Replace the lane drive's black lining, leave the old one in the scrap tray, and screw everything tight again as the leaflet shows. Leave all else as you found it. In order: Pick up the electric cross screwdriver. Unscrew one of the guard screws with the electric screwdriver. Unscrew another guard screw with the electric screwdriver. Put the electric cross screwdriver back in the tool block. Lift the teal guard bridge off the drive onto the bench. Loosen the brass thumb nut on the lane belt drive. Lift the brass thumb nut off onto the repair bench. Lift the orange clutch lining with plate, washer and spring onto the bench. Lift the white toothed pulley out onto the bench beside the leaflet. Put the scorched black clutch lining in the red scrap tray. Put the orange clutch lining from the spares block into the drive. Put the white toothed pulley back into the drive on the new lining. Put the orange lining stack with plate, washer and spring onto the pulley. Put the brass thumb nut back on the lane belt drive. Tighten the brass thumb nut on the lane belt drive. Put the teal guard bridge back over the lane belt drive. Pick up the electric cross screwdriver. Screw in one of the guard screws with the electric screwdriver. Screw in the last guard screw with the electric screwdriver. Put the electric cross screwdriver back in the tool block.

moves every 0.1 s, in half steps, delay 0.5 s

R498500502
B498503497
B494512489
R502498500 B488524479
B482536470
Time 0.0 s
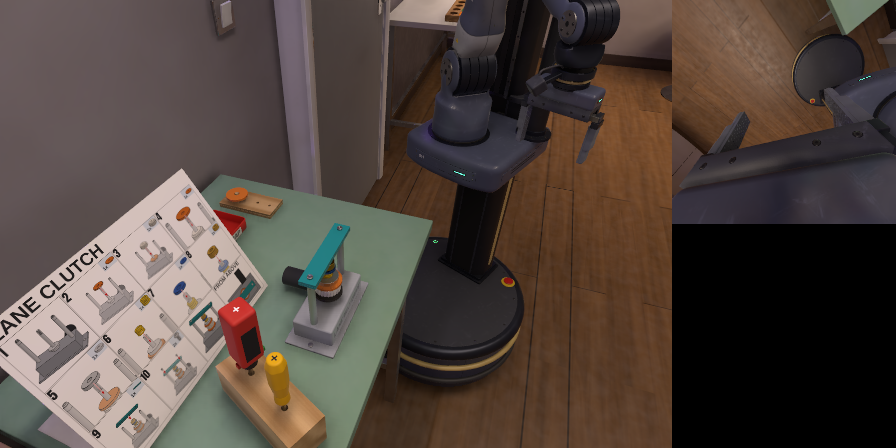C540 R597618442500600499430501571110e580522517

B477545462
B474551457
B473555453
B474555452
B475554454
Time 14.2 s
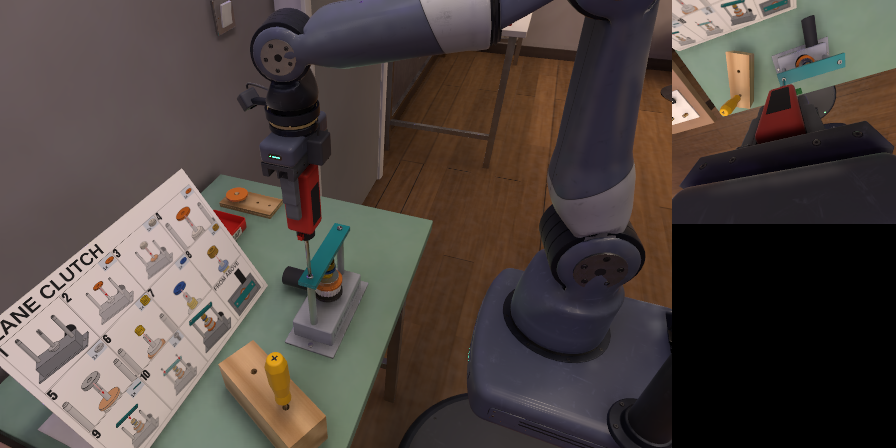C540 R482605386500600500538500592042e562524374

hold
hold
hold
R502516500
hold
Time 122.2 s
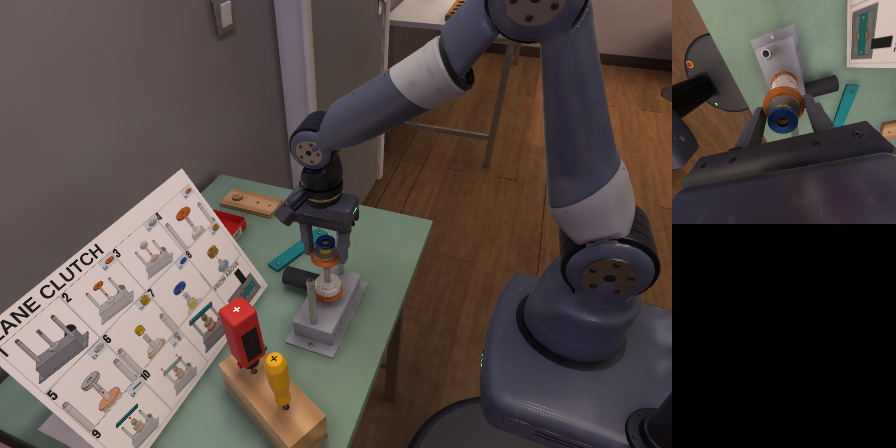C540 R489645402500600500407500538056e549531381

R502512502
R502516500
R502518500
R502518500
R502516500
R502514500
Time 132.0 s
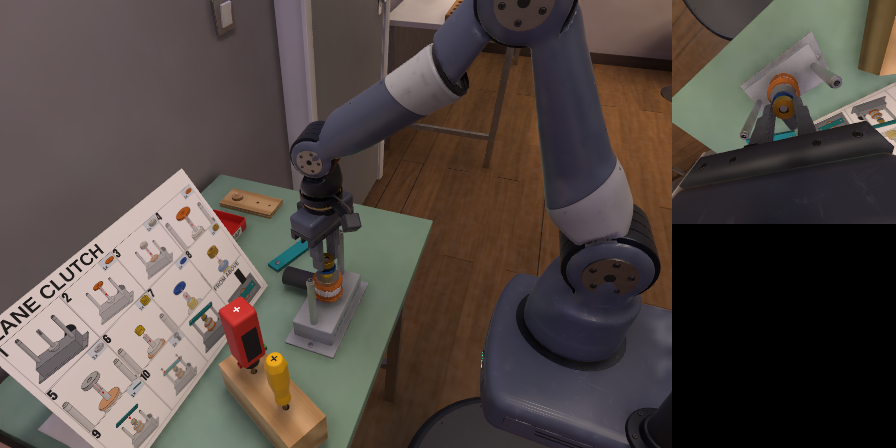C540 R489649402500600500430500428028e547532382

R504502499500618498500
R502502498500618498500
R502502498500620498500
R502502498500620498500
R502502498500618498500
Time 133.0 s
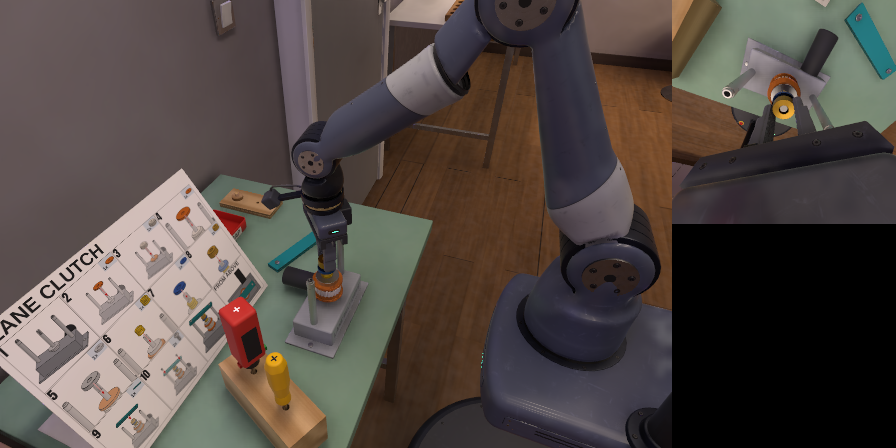C540 R489649402500600500469500595028e547532382

R500502500502620498500
R500502500502620498500
R500502502502618498500
R502502502502618498500
R502502502502618498500
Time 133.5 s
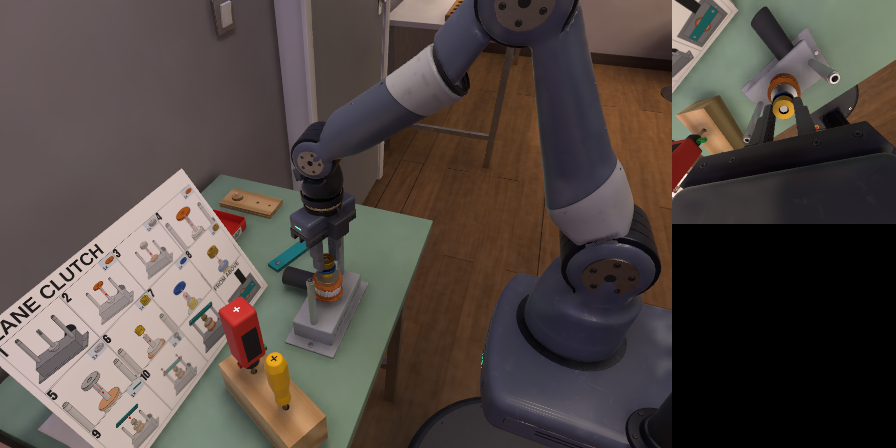C540 R489649402500600500578500562028e547532382

R502502502502618498500
R502502502502620498500
R502502502500618498500
R502502502500610500515
R504502503502572500509
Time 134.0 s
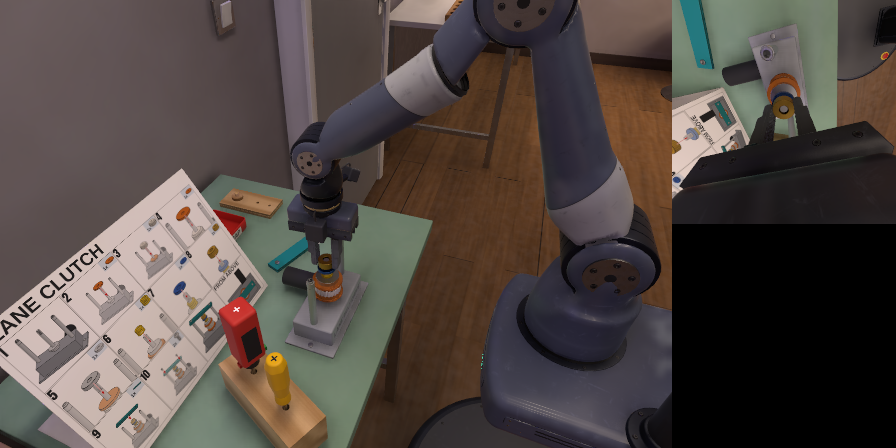C540 R489649402500600500591500458028e547532382

hold
hold
R500498500500492500500
R502498500498452500500
R502500500498408500500
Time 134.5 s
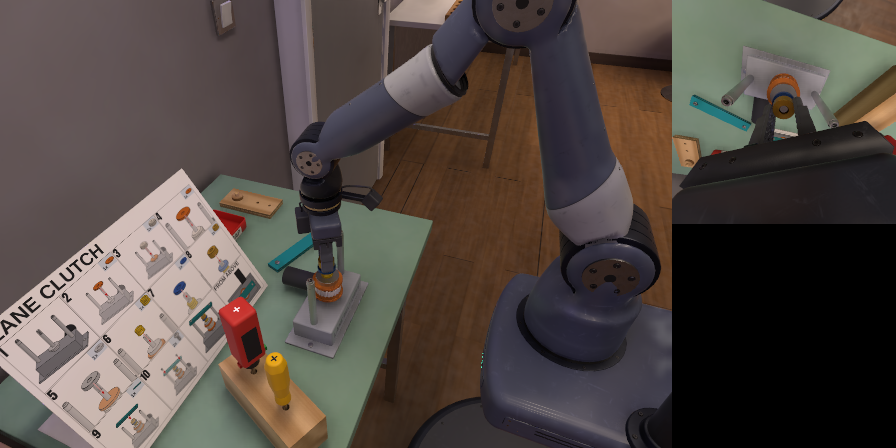C540 R488649402500600500516500401028e546533382

R502500500498384500500
R500498498498380500500
R502498498498382502500
R502498500498384502500
R502498500500382502500
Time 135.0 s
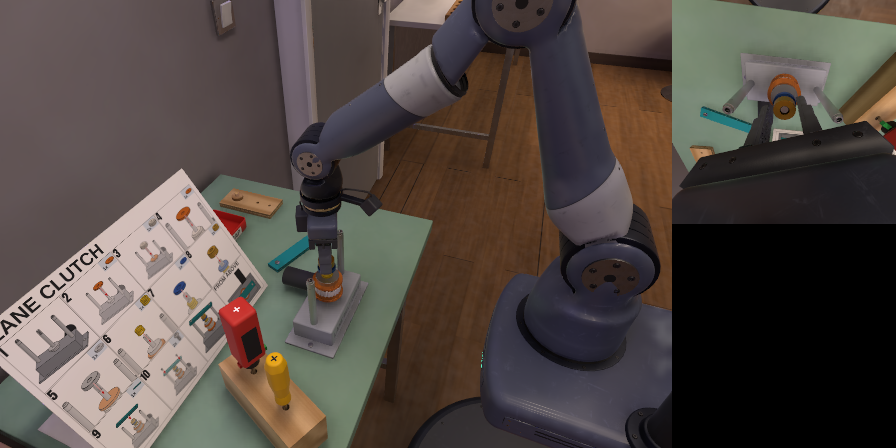C540 R489650402500600500509500400037e546533382

R502500500500382500500
R502500500498380500500
R502500500498380500500
R502498500498382502500
R502498500498380502500
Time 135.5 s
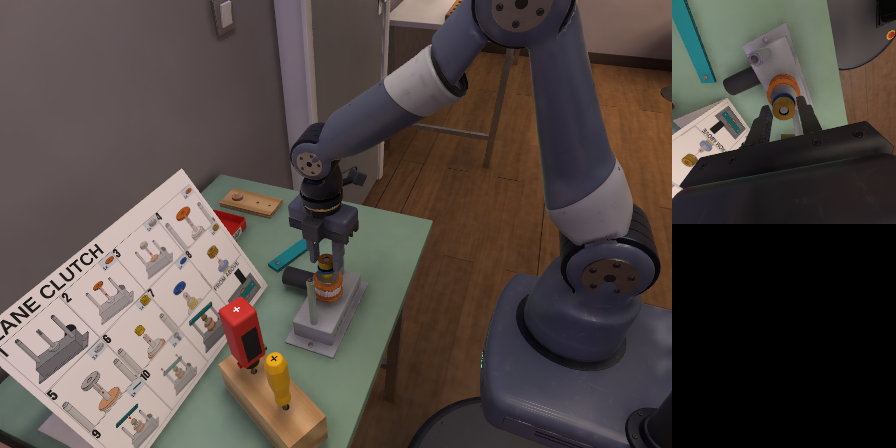C540 R489650402500600500592500462037e546533382

R502500500498382500500
R502500500500382500500
R502500500500384502500
R502498500498382502500
R502498500498384500500
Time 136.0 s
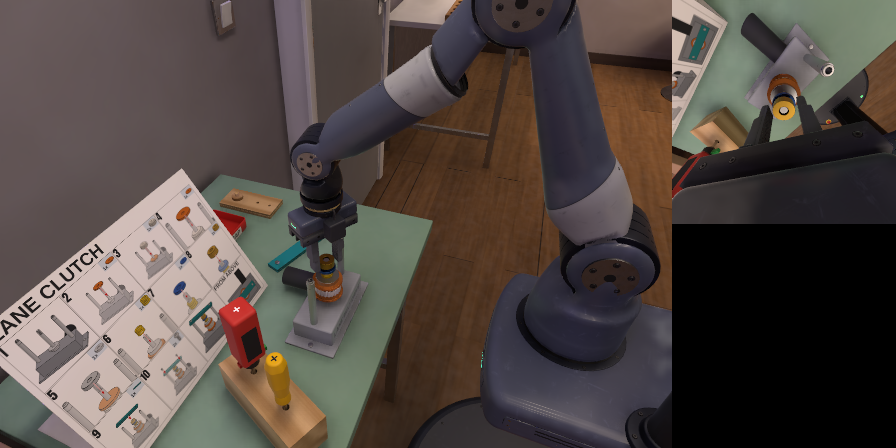C540 R489650402500600500583500556037e546533382

R502500500500382500500
R502500500500380500500
R502498500498380500500
R502498502498382502500
R502500502498382502500
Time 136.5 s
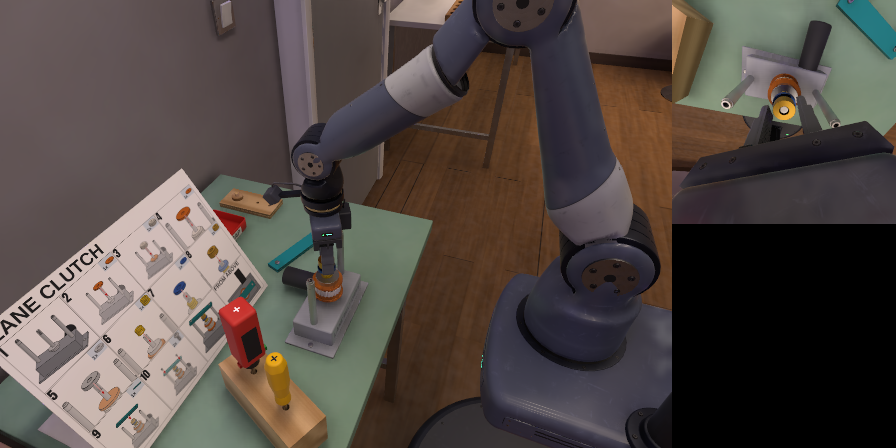C540 R489650402500600500477500597037e547533382

R502500500500384500500
R502498500500392500463
R502498500498430500500
hold
hold
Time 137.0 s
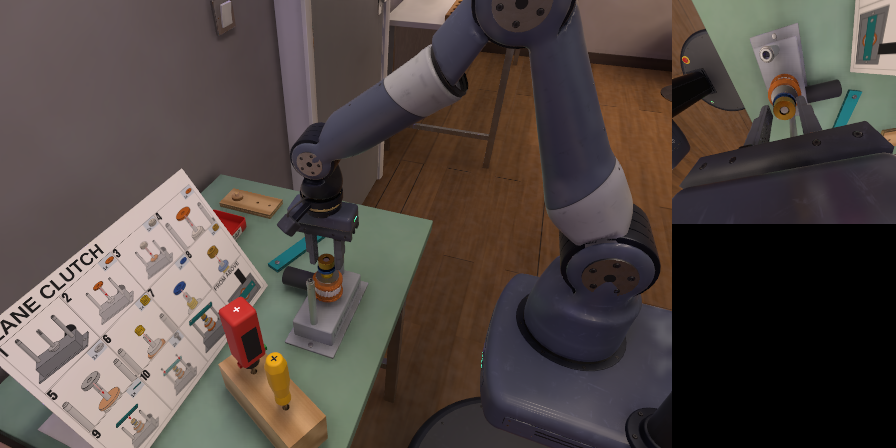C540 R489650402500600500403500523037e546533382

hold
R504500501500500500500
hold
hold
R504500501500550500500
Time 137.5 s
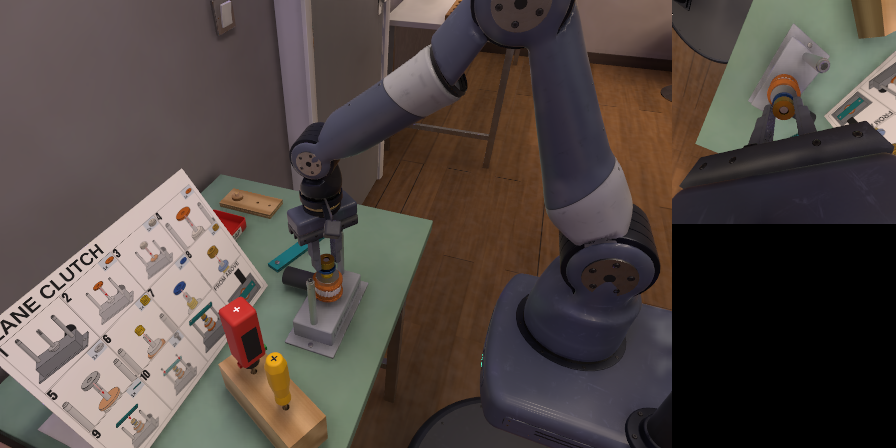C540 R489650402501600500413500451029e546533382

R504500501502600500500
R504500501502620500500
R504500501502620498500
R504500501502620498500
R502500500502620498500
R502500500500618500500
R502500500500620500500
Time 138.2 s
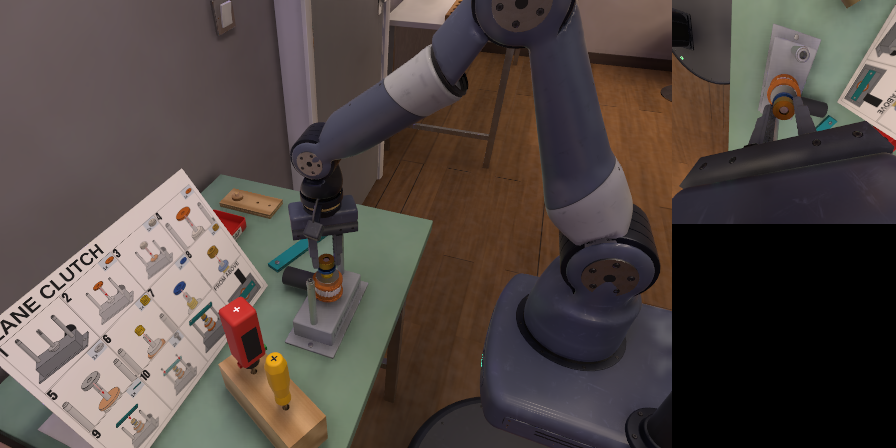C540 R489650402500600500401500483028e546533382

R502500500502618498500
R502500500502618498500
R502500500502618500500
R502500500502620500500
R502500500502618500500
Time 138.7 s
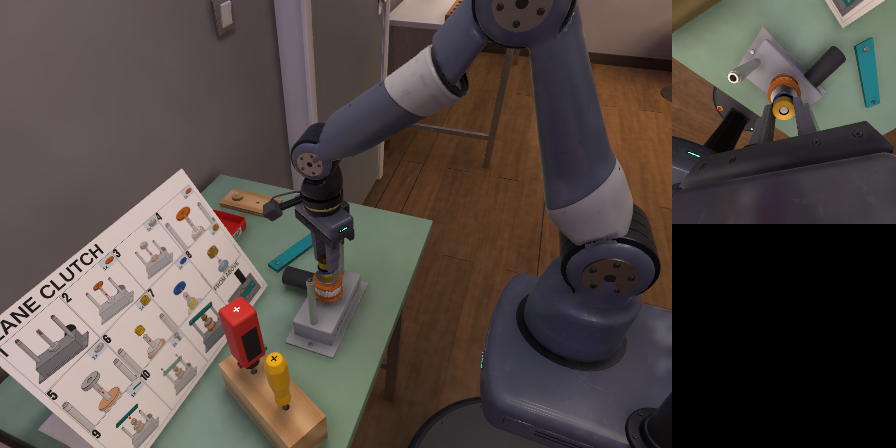C540 R489650402500600500450500586028e546533382

R502500500502620498500
R502500500502618498500
R502500500502616498500
R502500500502616498500
R502500502500618498500
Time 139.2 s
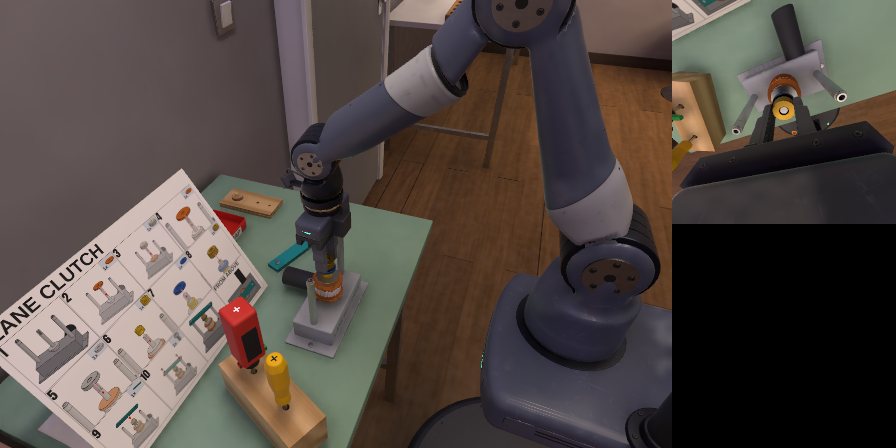C540 R489650402500600500554500584028e546533382

R502500502500618498500
R502500502502618498500
R502500502502618498500
R502500502500616500500
R502500502502618500500
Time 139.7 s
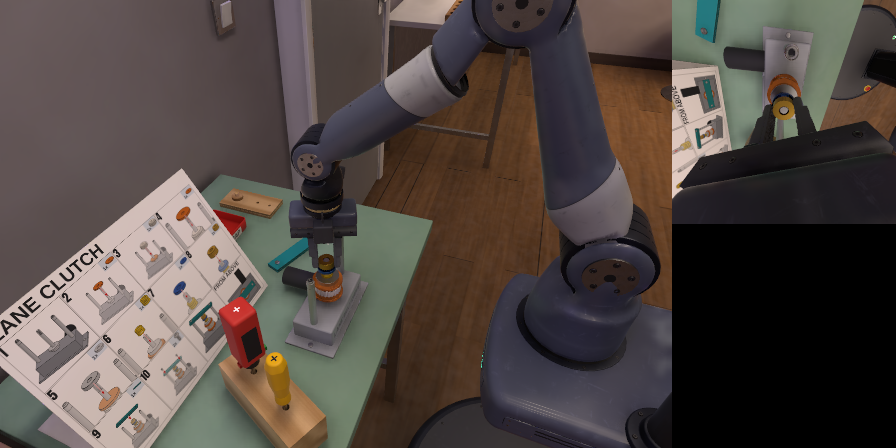C540 R489650402500600500599500489028e546533382

R502500502502610498514
R504500503500568500509
R502500500500524500500
R502498500
R502498500502492500500
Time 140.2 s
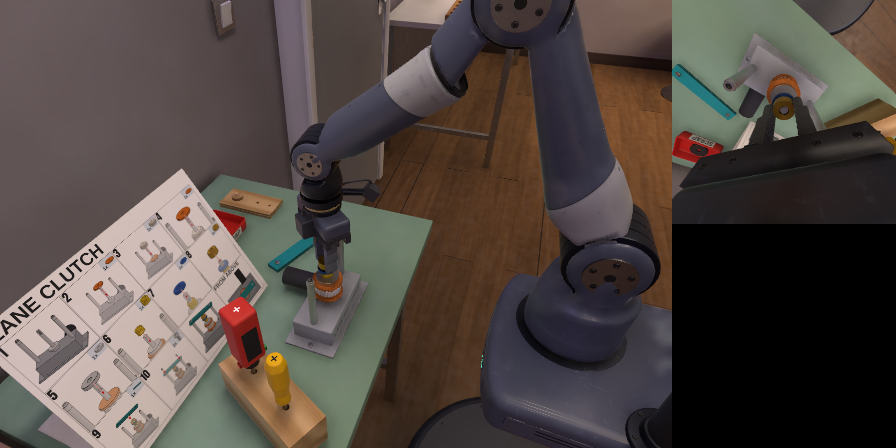C540 R489650402500600500536500407028e546533382

R502498500500450500500
R500498500500406500500
R500500500498388502500
R502500500498382502500
R502500500498380500500
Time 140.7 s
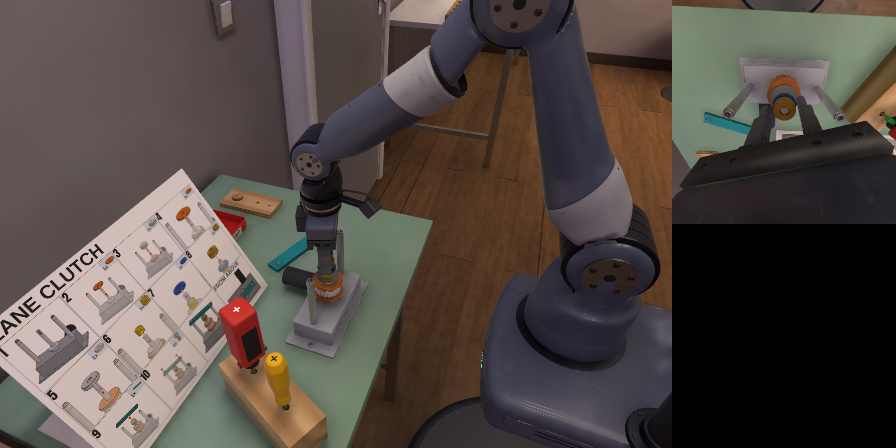C540 R489650402500600499494500400037e546533382

R500498500498384500500
R500498500498384502500
R502498500498380502500
R502500498500380502500
R502500498500384500500
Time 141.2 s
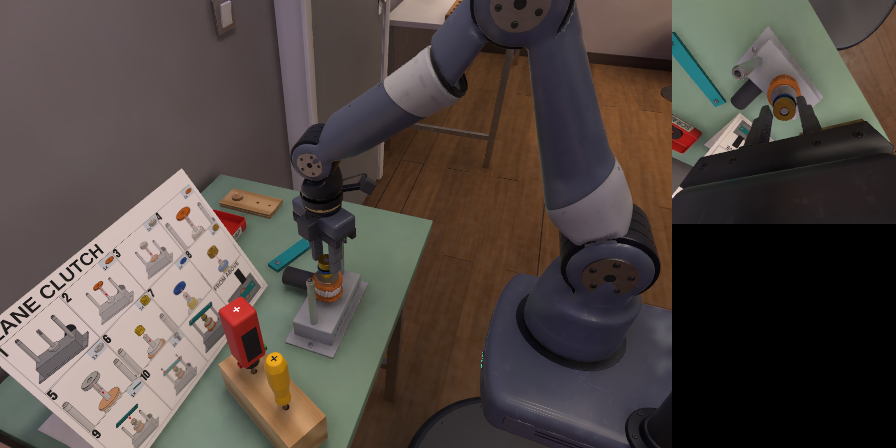C540 R489650402500600500575500434037e546533382

R502498500498384500500
R502498500498382500500
R502500500498382500500
R502500500498380502500
R502498500498384502500
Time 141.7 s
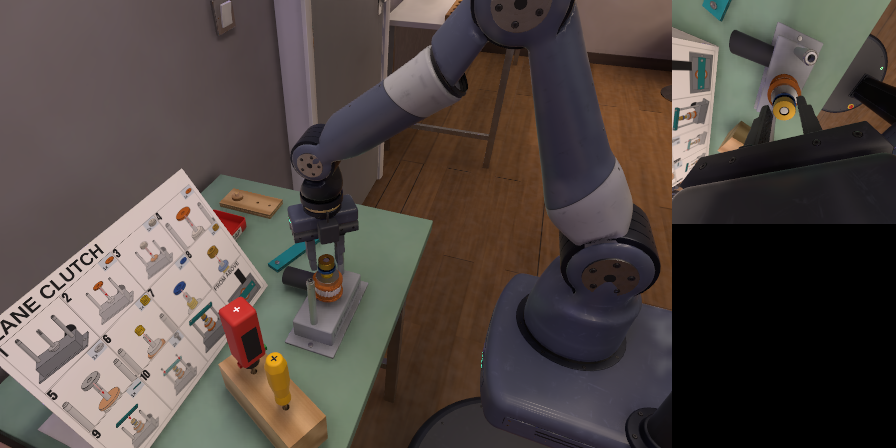C540 R489650402500600500593500537037e546533382

R504498501500384500500
R502500500500380500500
R502500500498382500500
R502498502498380502500
R502498502498382502500
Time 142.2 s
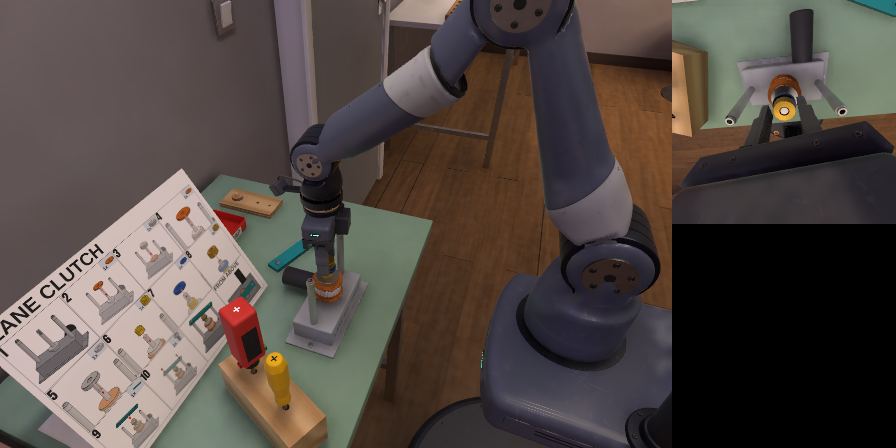C540 R489650402500600500510500600037e546533382

R502500500500382500500
R502500500500390500463
R502498500498432500500
R502498500500476502500
R504498501500496500500
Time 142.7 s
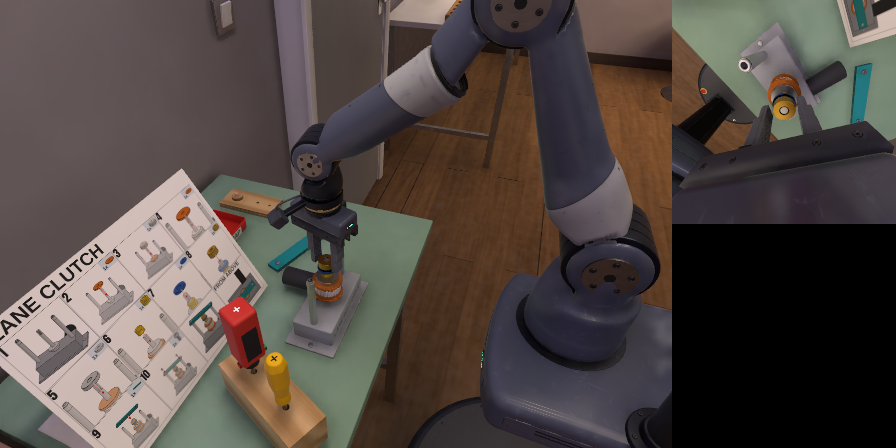C540 R489650402500600500422500563037e546533382

R504498501500508500500
R504498501500550500500
R504500501500594498500
R504500501500614498500
R502500500502618498500
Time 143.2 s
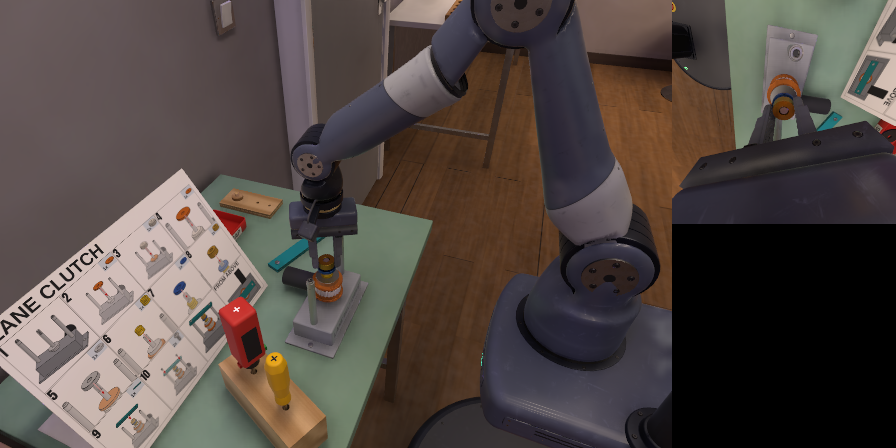C540 R489650402500600500400500492028e546533382

R502500500502618498500
R502500500500618498500
R502500500500618500500
R502500500502616500500
R502500500502618498500
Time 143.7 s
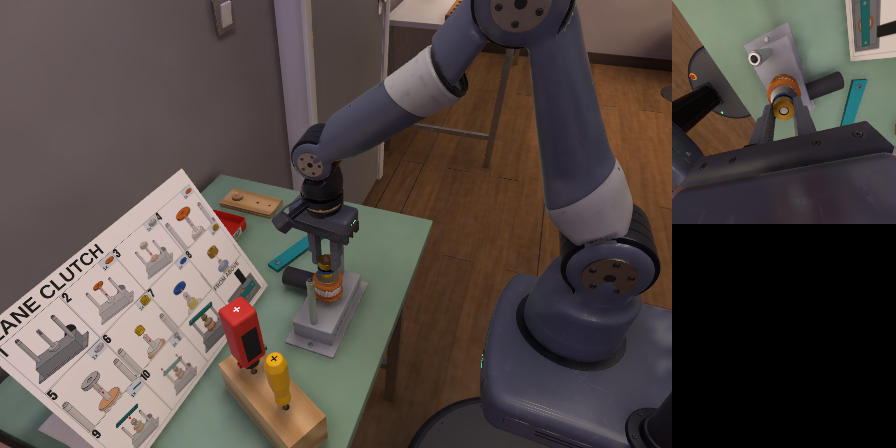C540 R489650402500600500412500548028e546533382

R502500500502618498500
R502498500502616500500
R500498500502618500500
R500498500502618498500
R502498500502620498500
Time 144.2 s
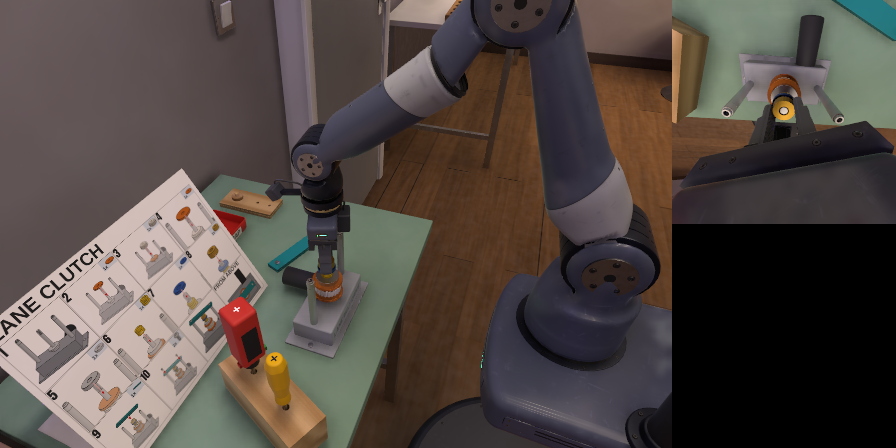C540 R489650402500600500502500600028e546533382

R502500502502620498500
R502500502502616498500
R502500502502616498500
R502500502502616498500
R502500502500618498500
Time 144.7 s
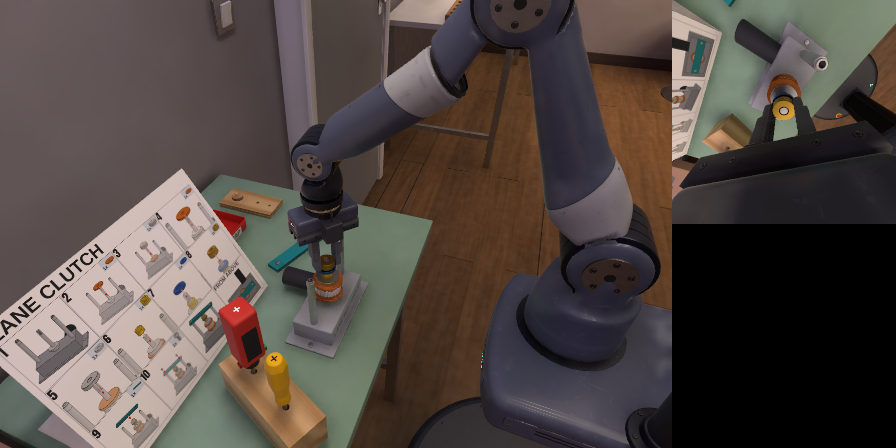C540 R489650402500600500595500533028e546533382

R502500502500620500500
R502498502502620500500
R504498503502610498514
R504498503502570498509
R502500500500526500500
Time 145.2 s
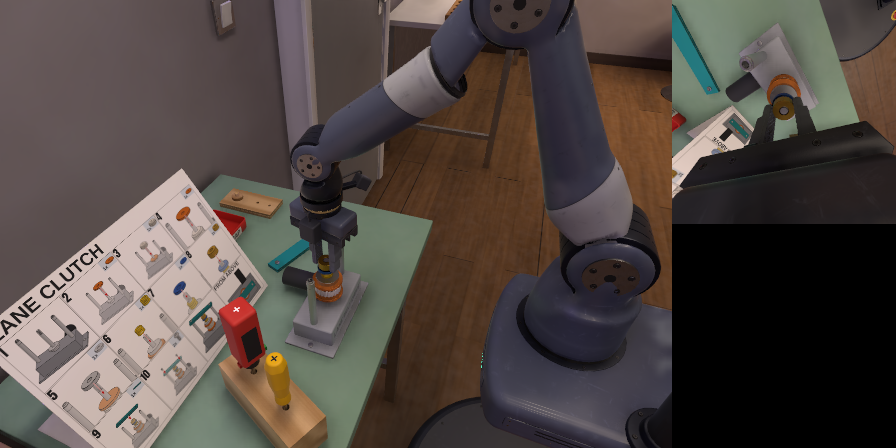C540 R489650402500600500573500432028e546533382

hold
hold
R502498500
hold
hold
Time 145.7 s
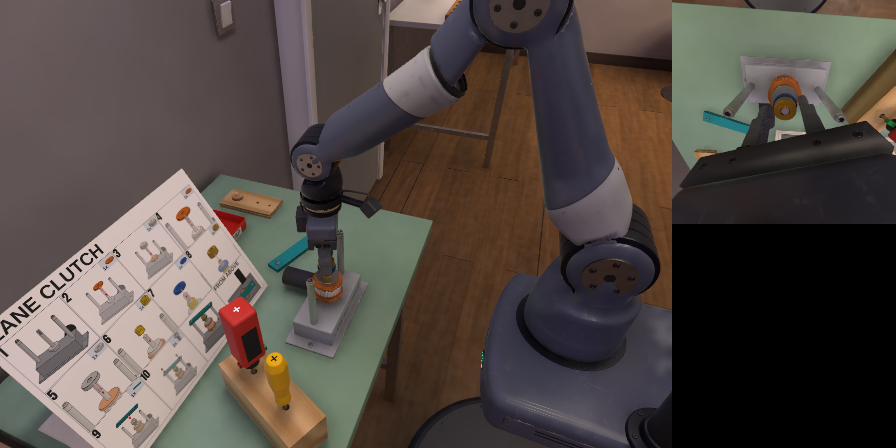C540 R489650402501600500495500400042e546533382

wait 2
R502498500500450500500
R502500500500402500500
R500500500498382502500
R500500500498384502500
R502498500498384502500
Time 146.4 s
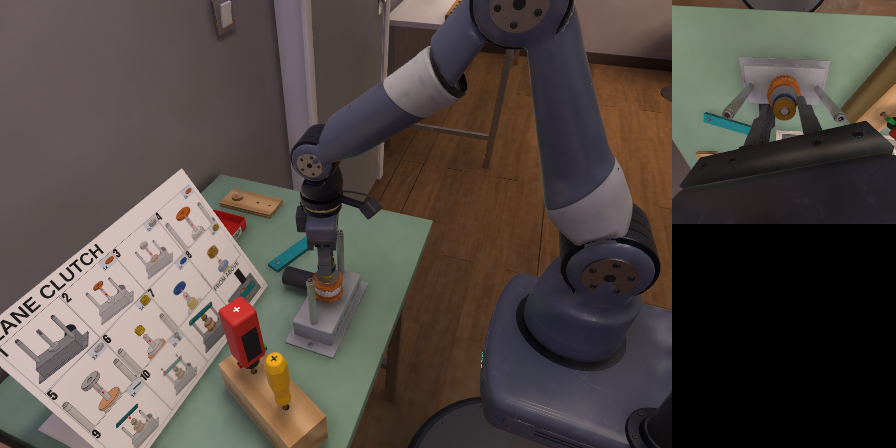C540 R489650402500600500494500400037e546533382

R502498500500382500500
R502498500500382500500
R500500500498380500500
R502500500498382500500
R502498500498382502500
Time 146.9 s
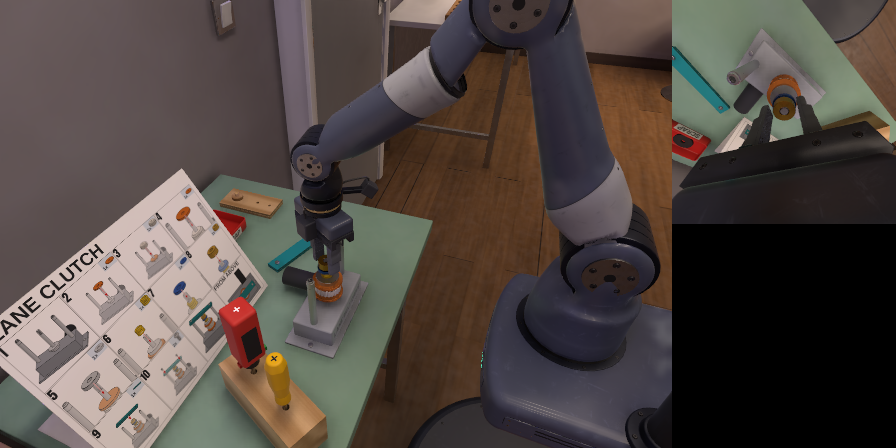C540 R489650402500600500559500419037e546533382

R502498498498380502500
R502500500498384500500
R502500500500380500500
R502498500498380502500
R502498500498382500500
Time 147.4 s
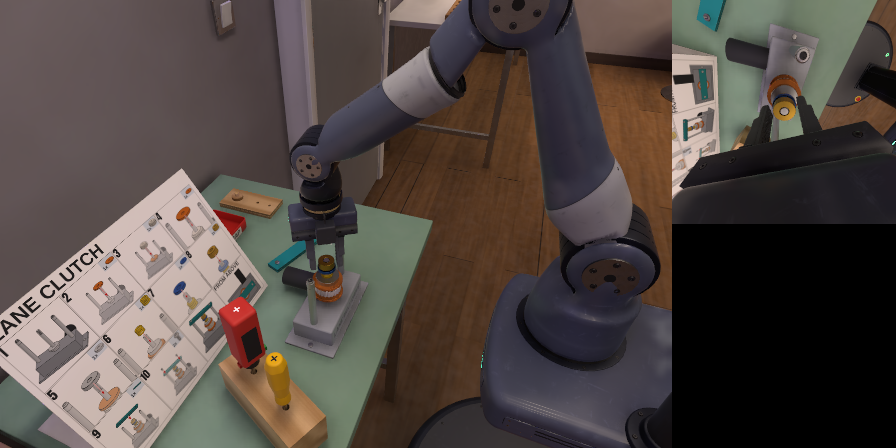C540 R489650402501600500597499525037e546533382

R502500500500384500500
R502500500500384502500
R502498500498380502500
R502498500498382500500
R502500500498382500500
